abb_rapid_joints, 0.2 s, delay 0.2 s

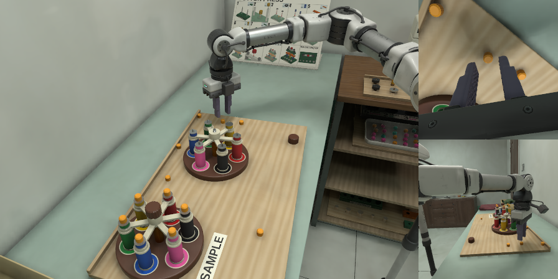R joints 52 96 -92 93 -83 87 -107, 783 -52 56, 0 0 -100, -54 -84 0, 29. Torso joints 523. Base. Camera 406 742 576, 39 -71 -58, -89 -45 -5
MoveAbsJ [52.0,96.5,-92.4,93.0,-83.5,87.3,-106.9], vmax, fine, tool0;
g_MoveTo 28.8;
Set_torso [522.9];
Set_base [0.0,0.0,0.0];

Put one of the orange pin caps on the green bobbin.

MoveAbsJ [51.8,94.8,-94.2,93.1,-85.2,85.7,-106.7], vmax, fine, tool0;
Set_base [0.2,0.1,0.0];
